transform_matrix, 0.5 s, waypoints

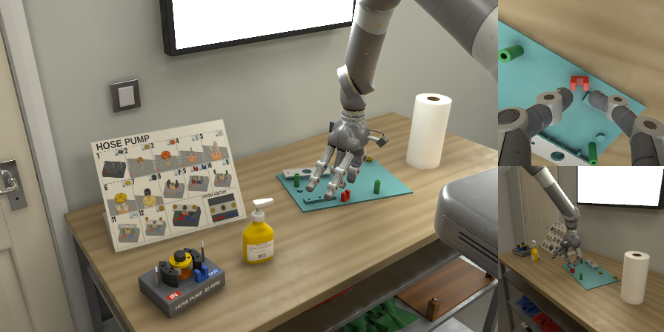R 600 -11 907, 0 0 -100, -33 94 0, 18, tips 0 -22 176, 30 125 157, 0 19 178, -30 122 159. Base. Camera -308 716 1535, 80 -38 -46, -44 -90 -1
matrix: -0.944 -0.330 -0.001 0.600 -0.330 0.944 0.002 -0.011 0.001 0.002 -1.000 0.907; gripper: 0.018; thumb: 0.000 -0.022 0.176; index: 0.030 0.125 0.157; middle: 0.000 0.019 0.178; ring: -0.030 0.122 0.159
base: 0.000 0.000 0.000

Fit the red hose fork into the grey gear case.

matrix: -0.941 -0.338 -0.003 0.600 -0.338 0.941 0.001 -0.010 0.002 0.002 -1.000 0.884; index: 0.030 0.124 0.157; middle: 0.000 0.020 0.178; ring: -0.030 0.126 0.156
